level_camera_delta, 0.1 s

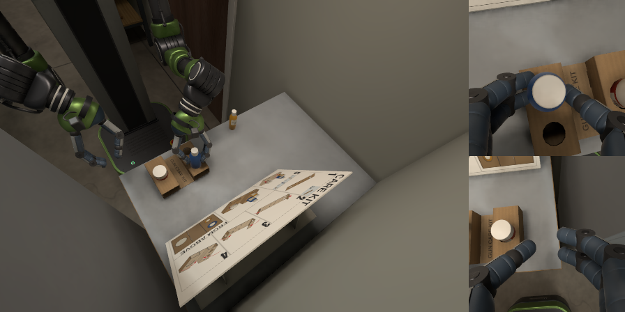R -274 525 267, 34 81 -48, -82 0 -57, 22, tips 0 -20 146, 12 19 146, -12 19 146. L -69 611 320, 15 86 -50, -95 -2 -32, 27, tips 0 22 145, 12 -21 146, -12 -22 147. Base. Camera 687, 8 88 48, 100 -9 0

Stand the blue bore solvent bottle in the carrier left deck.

R500500500500500500501i500500500m500500500 L499507500500500500486t500489497i500509497m500508497 B500500500
